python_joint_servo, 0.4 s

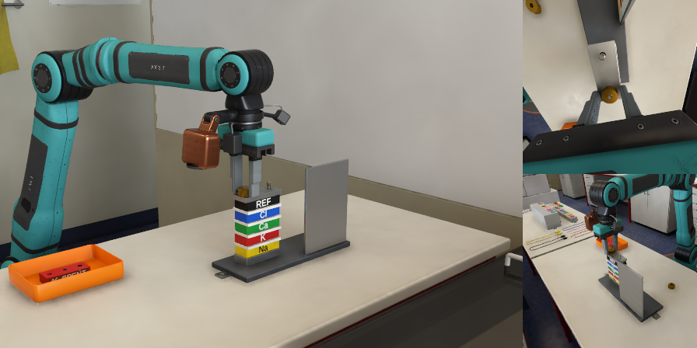R joints 9 15 75 0 90 97, 802 -122 167, 0 0 -100, 96 -28 -1, 36. Camera 1418 -1216 521, -45 85 -25, 88 47 0
arm.servo_j([0.164, 0.266, 1.308, 0.004, 1.568, 1.694])
arm.gripper.move(0.036)

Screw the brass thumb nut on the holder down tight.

arm.servo_j([0.163, 0.262, 1.315, 0.000, 1.558, 0.648])
